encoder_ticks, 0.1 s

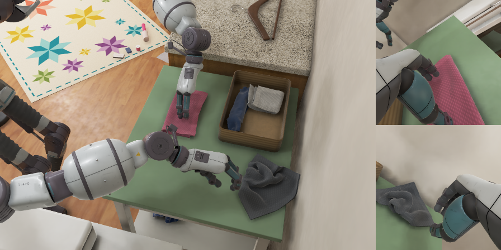R joints 95 45 -71 88 24 -48 59, 970 -248 113, 42 0 -91, 91 1 42, 30, tips 21 33 153, 30 83 155, 6 83 155. L joints 114 43 -99 89 117 -51 -54, 758 109 47, 0 -1 -100, -6 100 -1, 100, tips 21 2 153, 30 -118 155, 6 -118 154. Torso joints 407. Camera 1004 -855 1079, -16 63 -76, 97 23 -1
3130,2563,1243,3053,2316,1505,2723,30,21,33,153,30,83,155,6,83,155,3348,2540,921,3058,3375,1465,1434,100,21,2,153,30,-118,155,6,-118,154,407

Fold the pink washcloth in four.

3127,2556,1249,3031,2304,1526,2723,31,21,32,154,30,83,155,6,84,155,3338,2532,929,3047,3383,1447,1396,100,21,2,153,30,-118,155,6,-118,154,408
